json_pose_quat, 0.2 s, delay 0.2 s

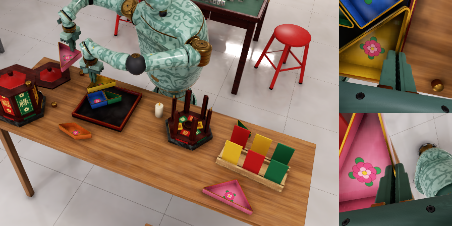R 410 -394 123, 0 -1 -100, -96 -27 1, 3. L 450 -158 78, -1 0 -100, 44 -90 0, 3. Base. Camera 1182 1063 1335, -50 -46 -73, -72 70 5
{"right": {"position": [0.410, -0.394, 0.123], "rotation": [0.004, 0.798, -0.602, 0.001], "gripper": 0.003}, "left": {"position": [0.450, -0.158, 0.078], "rotation": [0.001, -0.975, -0.224, 0.005], "gripper": 0.003}, "base": [0.000, 0.000, 0.000]}

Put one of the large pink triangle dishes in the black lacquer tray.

{"right": {"position": [0.410, -0.394, 0.124], "rotation": [0.003, 0.798, -0.602, 0.002], "gripper": 0.000}, "left": {"position": [0.451, -0.157, 0.050], "gripper": 0.000}}
